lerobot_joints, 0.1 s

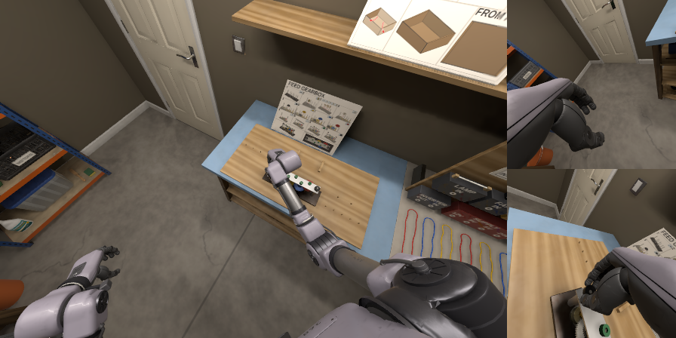R joints 9 4 95 -5 -69 16, 536 -315 128, 0 2 -100, 97 -25 0, 16, tips 16 29 124, 21 58 125, 5 61 125, -12 43 56, -28 40 51. L joints -9 36 122 26 -72 19, 441 390 207, 0 0 -100, -100 0 0, 44, tips 15 -18 124, 23 -76 126, 5 -76 125, -13 -76 122, -34 -77 109. Torso joints 797. Base. Head -29 62. Camera 216 -31 871, 41 -23 -88, -49 -87 0
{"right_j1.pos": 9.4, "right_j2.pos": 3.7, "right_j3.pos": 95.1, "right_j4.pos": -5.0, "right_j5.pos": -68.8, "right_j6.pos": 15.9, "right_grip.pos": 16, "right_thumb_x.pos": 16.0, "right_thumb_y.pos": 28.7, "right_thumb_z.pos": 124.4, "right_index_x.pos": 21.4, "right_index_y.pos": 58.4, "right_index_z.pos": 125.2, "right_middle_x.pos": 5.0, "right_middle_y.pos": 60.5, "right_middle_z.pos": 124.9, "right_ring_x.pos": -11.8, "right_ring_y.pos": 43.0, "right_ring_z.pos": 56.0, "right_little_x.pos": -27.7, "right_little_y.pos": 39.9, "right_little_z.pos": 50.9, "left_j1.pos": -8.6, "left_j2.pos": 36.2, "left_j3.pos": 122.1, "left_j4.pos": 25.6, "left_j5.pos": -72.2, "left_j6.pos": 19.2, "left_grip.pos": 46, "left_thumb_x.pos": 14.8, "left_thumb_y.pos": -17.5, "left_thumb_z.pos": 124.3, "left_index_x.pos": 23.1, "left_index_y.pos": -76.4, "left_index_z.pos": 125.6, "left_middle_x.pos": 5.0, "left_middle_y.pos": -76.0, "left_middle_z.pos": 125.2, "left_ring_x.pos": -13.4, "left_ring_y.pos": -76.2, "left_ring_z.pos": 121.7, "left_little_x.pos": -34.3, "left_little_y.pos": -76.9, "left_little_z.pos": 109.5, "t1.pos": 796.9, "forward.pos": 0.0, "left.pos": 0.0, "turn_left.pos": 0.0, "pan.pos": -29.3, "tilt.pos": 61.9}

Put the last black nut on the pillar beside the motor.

{"right_j1.pos": 12.4, "right_j2.pos": -2.6, "right_j3.pos": 88.2, "right_j4.pos": -26.9, "right_j5.pos": -72.7, "right_j6.pos": 43.0, "right_grip.pos": 1, "right_thumb_x.pos": 16.1, "right_thumb_y.pos": 45.9, "right_thumb_z.pos": 119.2, "right_index_x.pos": 21.0, "right_index_y.pos": 52.4, "right_index_z.pos": 123.0, "right_middle_x.pos": 5.0, "right_middle_y.pos": 49.9, "right_middle_z.pos": 120.4, "right_ring_x.pos": -11.6, "right_ring_y.pos": 42.6, "right_ring_z.pos": 56.0, "right_little_x.pos": -27.5, "right_little_y.pos": 40.0, "right_little_z.pos": 50.9, "left_j1.pos": -8.6, "left_j2.pos": 36.2, "left_j3.pos": 122.1, "left_j4.pos": 25.6, "left_j5.pos": -72.2, "left_j6.pos": 19.2, "left_grip.pos": 46, "left_thumb_x.pos": 14.4, "left_thumb_y.pos": -16.9, "left_thumb_z.pos": 124.1, "left_index_x.pos": 23.5, "left_index_y.pos": -76.4, "left_index_z.pos": 125.7, "left_middle_x.pos": 5.0, "left_middle_y.pos": -76.0, "left_middle_z.pos": 125.2, "left_ring_x.pos": -13.6, "left_ring_y.pos": -76.0, "left_ring_z.pos": 121.7, "left_little_x.pos": -34.7, "left_little_y.pos": -76.6, "left_little_z.pos": 109.5, "t1.pos": 796.8, "forward.pos": 0.0, "left.pos": 0.0, "turn_left.pos": 0.0, "pan.pos": -29.2, "tilt.pos": 61.8}
